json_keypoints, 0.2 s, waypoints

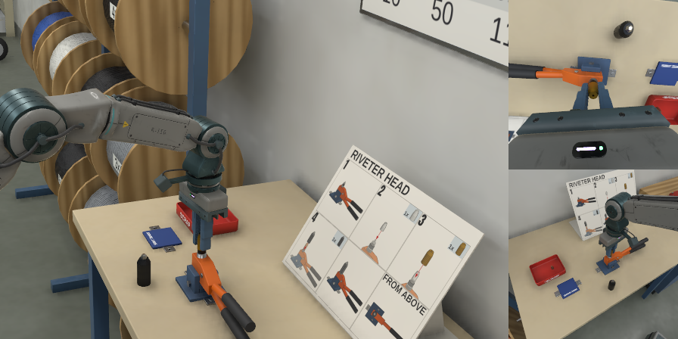R 697 -82 960, 0 0 -100, 14 99 0, 17. Camera -161 -1103 1703, 64 66 -40, 73 -68 6
{"arm": {"points": [696.2, -82.5, 1079.9, 693.9, -101.0, 959.9, 699.2, -63.9, 959.9]}}

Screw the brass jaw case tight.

{"arm": {"points": [698.4, -82.2, 1079.8, 692.1, -90.2, 959.8, 705.2, -74.5, 959.8]}}
